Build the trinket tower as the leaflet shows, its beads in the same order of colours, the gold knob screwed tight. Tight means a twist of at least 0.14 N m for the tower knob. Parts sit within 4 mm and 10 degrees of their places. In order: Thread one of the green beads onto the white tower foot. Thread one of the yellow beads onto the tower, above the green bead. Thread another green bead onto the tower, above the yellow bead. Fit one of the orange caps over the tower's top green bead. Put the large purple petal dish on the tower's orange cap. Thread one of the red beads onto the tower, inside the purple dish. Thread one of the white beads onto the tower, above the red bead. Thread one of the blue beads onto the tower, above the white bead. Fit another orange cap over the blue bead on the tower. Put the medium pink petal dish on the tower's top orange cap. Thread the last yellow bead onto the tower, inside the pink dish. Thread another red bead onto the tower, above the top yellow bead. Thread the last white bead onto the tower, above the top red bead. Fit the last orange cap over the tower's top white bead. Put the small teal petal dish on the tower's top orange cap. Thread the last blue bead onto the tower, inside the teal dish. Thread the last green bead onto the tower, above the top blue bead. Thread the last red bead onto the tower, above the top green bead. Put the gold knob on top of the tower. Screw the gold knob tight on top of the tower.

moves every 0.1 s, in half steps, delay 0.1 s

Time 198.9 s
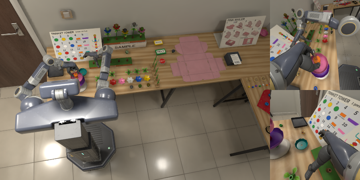C566 R431893479476590465417500555096t515464607i521629607m504626610r488625608l469622588e464861410 L408866435528591468425500434015t515476624i515434626m507456568r490459560l479460554e328850380

R488506492501500499500t500506506i500491508m500494507r500494506l503490510 Lt500497499i500504499
R467520482504500499500t500512509i500488510m500489509r500490509 Lt500499500i500501500
R451530477504500499500t500511508i500487510m500488509r500489509l502488510 L501498499501502499500t500501500i500498500
R447532475503500497500t500509506i500486509m500487508r500487508l500489507 Lt500503500i500497500
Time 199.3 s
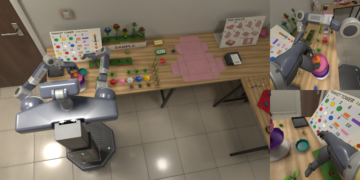C566 R423898476477591467417500555096t515475615i521617618m504617619r488617616l472608600e462864406 L409866435528591468424500435018t515477624i515433626m507456568r490459560l479460554e328850380

R453528478503500497500i500486508m500488508r500487507 L499488501500502500500t500504500i500496500
R463524480504500499500t500504502i500490505m500488505r500489505 L491470508t500507500i500491500m500500502r500500502l500500501
R472516485t500503502i500493503m500495503r500495502 L474464513500498500500t500505500i500491500r500501503l500500502
R478512488501500499500t500506503m500496500r500497500 L453474513500494500500i500494499m500500504r500502503l500500503
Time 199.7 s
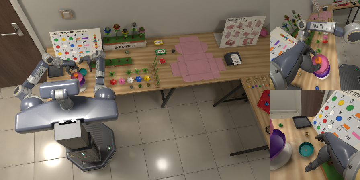C566 R416903472479592468417500555096t515480619i521604625m504605625r488605622l472599605e460867401 L406862437528591468424500435027t515483624i515425626m507456570r490459562l478460556e328847382

R485508492t500508504m500498500r500499500 L433502507500492500500m499500504r500501503l500500502
R492504494t500506503 L425538498500490500500l500500502e478520449
R496502496t500504502 L424562491500488500500m500500502r500500502e483532437
Rt500503501i500501500 L430574488500486500500i500501500e492538435
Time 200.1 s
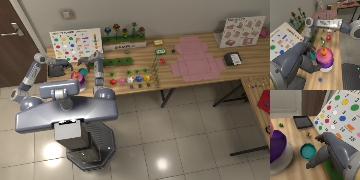C566 R414904471479593469417500555096t515487623i521603625m504603625r488604622l472599605e459867400 L390868438530591470430500429029t515484624i515422625m506456573r490460565l478460558e323851372

Rt500504501i500498500m500499500 L440582490500486500500t500499500r500500501
Rt500502501i499500500m500500501 L451586494500486500500l501501501
Ri500502499m500501500 L462588494500488503500
Rm500501500 L475584496500490503500
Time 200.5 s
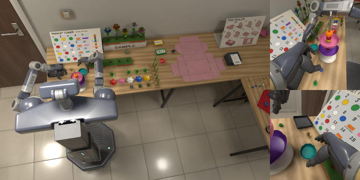C566 R414904471479593469417500555096t515490624i521601626m504603626r488604622l472599605e459867400 L379887436533590473437500422028t515483624i515423625m506456574r490460566l479461559e326860359

L483574496501490501500e517524471
Ri500503499 L489564497500492500500
L492550497500494500500
L497540497501494501500
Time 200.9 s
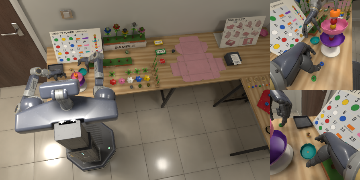C566 R414904471479593469417500555096t515490624i521600626m504604625r488604622l472599605e459867400 L376901436535590475442500418028t515483624i515423625m506456574r490460566l479461559e329865353

L497530497
L499522499500498500500
L499514499500498500500
L500508497
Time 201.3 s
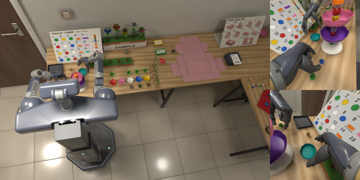C566 R414904471479593469417500555096t515490624i521600626m504604625r488604622l472599605e459867400 L375907436536590476444500417028t515483624i515423625m506456574r490460566l479461559e331867351

L500504497
hold
hold
hold
R496514493
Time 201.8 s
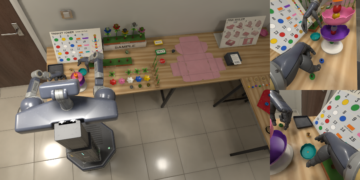C566 R414904471479593469417500555096t515490624i521600626m504604625r488604622l472599605e459867400 L375907436535591477444500417028t515483624i515423625m506456574r490460566l479461559e332867351

R493532487
R491542481
R491542484
R492534485
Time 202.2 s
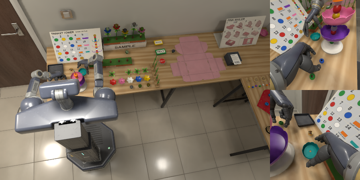C566 R412913468479593468417500555096t515491624i521600626m504604625r488604622l472599605e459869397 L375907436535591477444500417028t515483624i515423625m506456574r490460566l479461559e332867351

R496524490
R497510494
R500502497
hold
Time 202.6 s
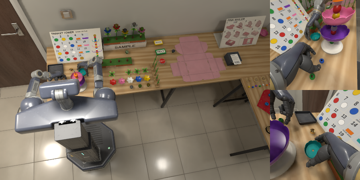C566 R411916467479593468417500555096t515491624i521600626m504604625r488604622l472599605e459870396 L375907436535591477444500417028t515483624i515423625m506456574r490460566l479461559e332867351

hold
Rt500510501i500495500m500492500r500492500l500492504
Rt500514501i500492500m500488500r500488500l500490504
Rt500512500m500488500r500489500l500495502
Rt500508499i501497498m500490500r500490500l500498501
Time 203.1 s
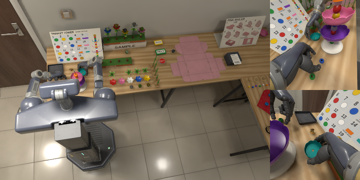C566 R411916467479593469417500555074t515503625i521592627m504593625r488593622l473588609e459870396 L375907436535591477444500417028t515483624i515423625m506456574r490460566l479461559e332867351

Rt500503500i500495499m500495500r500495500
Ri500503500m500500499l500501500
Rt500507500i500502500m500500499
Rt500510500i500501500m500499500
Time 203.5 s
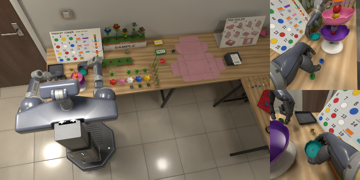C566 R411916467479593469417500555072t515506625i521593626m504591625r488588622l473589609e459870396 L375907436535591477444500417028t515483624i515423625m506456574r490460566l479461559e332867351

Rt500507500i500498500
Rt500506500i500496500m500494500r500499500
hold
R501498499500498500500l499500500
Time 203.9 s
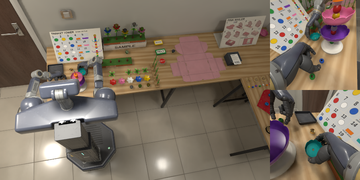C566 R411916467479593469417500555069t515507624i521592626m504591625r488587622l473589609e459870396 L375907436535591477444500417028t515483624i515423625m506456574r490460566l479461559e332867351

R501484499t500507500r500499500
R503460497
R506436495
R512420492 L501498499
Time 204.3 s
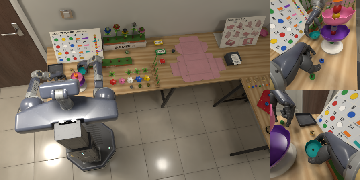C566 R411908467480593468416500555069t515507624i521592626m504591625r488587622l472587610e459870396 L375907436535591477444500417028t515483624i515423625m506456574r490460566l479461559e332867351

R520408490
R530402486
R535400482500500500500
R535400482
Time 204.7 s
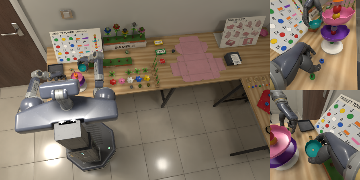C566 R417888464480593469416500555069t515507624i521592626m504591625r488587622l472587610e459869398 L375907436535591477444500417028t515483624i515423625m506456574r490460566l479461559e332867351

R531398477
R524398473
R514396468500500500500
R503398462
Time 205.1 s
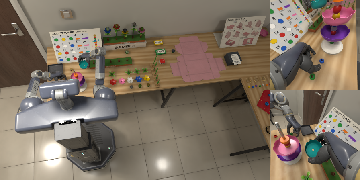C566 R422866459479593470417500555069t515507624i521592626m504591625r488587622l472587610e458866402 L375907436535591477444500417028t515483624i515423625m506456574r490460566l479461559e332867351

R493400457499500501500e511478533
R484404453e549480542
R481418455t499507500e558478542
R482440462e540478534
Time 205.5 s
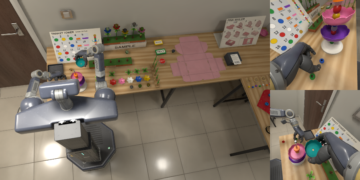C566 R419846450479593470417500555069t515507624i521592626m504591625r488587622l472587610e465861410 L375907436535591477444500417028t515483624i515423625m506456574r490460566l479461559e332867351

R487462474e520484522
R493484487e508492509
hold
hold
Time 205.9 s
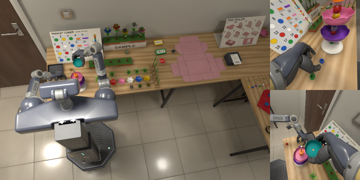C566 R417841446479593469417500555069t515507624i521592626m504591625r488587622l472587610e468859413 L375907436535591477444500417028t515483624i515423625m506456574r490460566l479461559e332867351

R501498499500502500500
R501498499
hold
hold
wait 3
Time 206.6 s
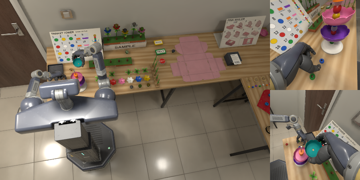C566 R417841446479593469417500556069t515507624i521592626m504591625r488587622l472587610e468859413 L375907436535591477444500417028t515483624i515423625m506456574r490460566l479461559e332867351

hold
R498498489
R490498477e506504497
R482498465e513506496
R478500461e514506495
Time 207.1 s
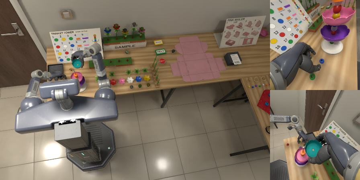C566 R415841442479593469417500556069t515507624i521592626m504591625r488587622l472587610e469859412 L375907436535591477444500417028t515483624i515423625m506456574r490460566l479461559e332867351

R476502459e514506495
R480504464e516506496
R487506474e514506498
R494506484e511504498
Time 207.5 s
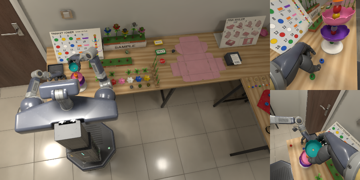C566 R410842435479593469417500556069t515507624i521592626m504591625r488587622l472587610e472861412 L375907436535591477444500417028t515483624i515423625m506456574r490460566l479461559e332867351

R498506491e513502499
R502506496e516502499
R503508497e516502499
R501508499e514502498
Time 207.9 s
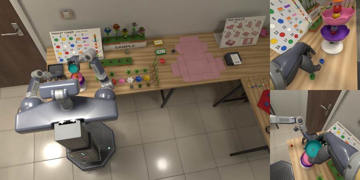C566 R410843434479593469417500556069t515507624i521592626m504591625r488587622l472587610e475861411 L375907436535591477444500417028t515483624i515423625m506456574r490460566l479461559e332867351

R501508499e514500498
R501508499e514502498
R501510499e516502499
R501510499e514502498
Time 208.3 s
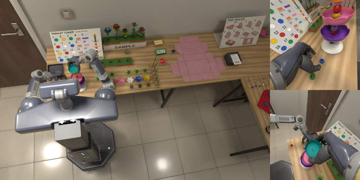C566 R410846434479593469417500556069t515507624i521592626m504591625r488587622l472587610e478862411 L375907436535591477444500417028t515483624i515423625m506456574r490460566l479461559e332867351

Re509502498
hold
hold
R500530497 L507514493
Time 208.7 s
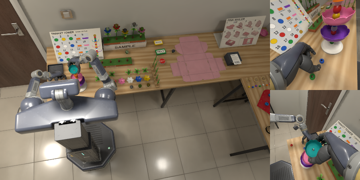C566 R410846434479593469417500556069t515507624i521592626m504591625r488587622l472587610e479862410 L375907436535591477444500417028t515483624i515423625m506456574r490460566l479461559e332867351

R501562499 L513530491
R503568497 L519540488
R503556497 L519542488
R501534499 L515534489e509508495
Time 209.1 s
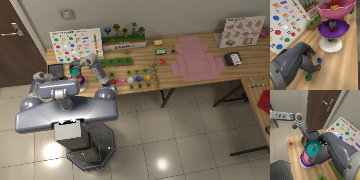C566 R410859434479593469417500556069t515507624i521592625m504591625r488587622l472587610e481869401 L378915434535591477444500417028t515483624i515423625m506456574r490460566l479461559e336870349

L509522492
L504510496
hold
L503502497
hold
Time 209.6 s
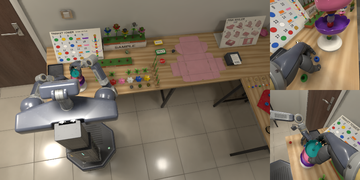C566 R410861434479593469417500556069t515507624i521592625m504591625r488587622l472587610e481870400 L379918434535591477444500417028t515483624i515423625m506456574r490460566l479461559e336871349

Rt500505500i500498500m501497500 Lt500496500i500504500
Rt500502500i500499500m500499500l500501500 Lt500495500
Rt500499500i500501500m500501500r500501500 Li500504500
Rt500498500i500502500m500502500r500503500l500502499 Lt500495500i500504500
Rt500497500i500504500m500503500r500504500l500503499 Lt499495500i500504500
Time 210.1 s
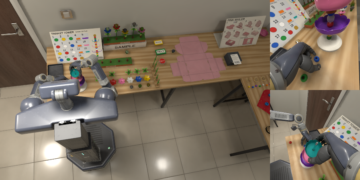C566 R410861434479593469417500556072t515505624i521593625m504592625r488588622l472588610e481870400 L379918433535591477444500417024t516481625i515428625m507456574r490460566l479461559e336871349

Rt500496500i500505500m500504500r500505500l500504499 Li500504500
Rt500488500i500507500m500509500r500512500l500510496 Lt499494500i500504500
Rm500507500l500509496 Li500504500
Rl500508497 Lt499493499i500504500
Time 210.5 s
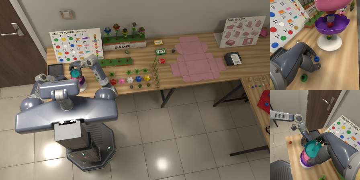C566 R410861434479593469417500556092t515494625i521601625m504601625r488599622l472596606e481870400 L379918433535591476444500417019t516479625i515433625m507456574r490460566l479461559e336871349

Lt499493499i500504500
Rr500501500 Lt499494499i500504500
Li500504500
Lt499496500i501505500
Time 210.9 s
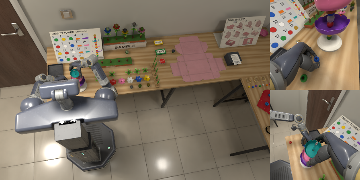C566 R410861434479593469417500556094t515493624i521601625m504601625r488602622l472600604e481870400 L380918434535591477444500417011t516473624i515437625m507456574r490460566l479461559e336871349

Li501505500
Li500503499
Lt500494498i501507497m500500497r500499498l500500498
R501496499 L502498496r500500497
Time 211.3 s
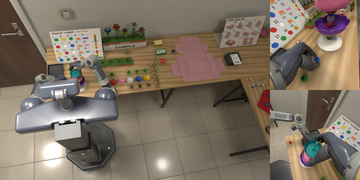C566 R410861434479593469417500556094t515493624i521601625m504601625r488602622l472601604e481870400 L380918434535591477444500417010t516472624i516438625m507456573r490460565l479461559e336871349

R505478506 L503476497t500492498i501508498m500500497r500500497l501500497
R512456513 L503446500t500493499i501506499m500500497r500500497
R520442525 L504424502t500495499i500504499m500500497r500500497l500500498
R529442538 L510414499m500500497r500499498l500499498
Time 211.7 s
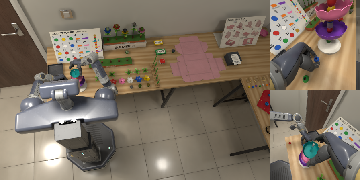C566 R412853438479593469417500556094t515493624i521601625m504601625r488602622l472601604e481865407 L380908434535591477444500417010t516472624i516439625m507456569r490460562l479461556e334869349

R543458559 L517404501e472474523
R552476574 L520398504i501505499e467468533
R548490567 L522394504e469466540
R539498551 L524394502e471464545
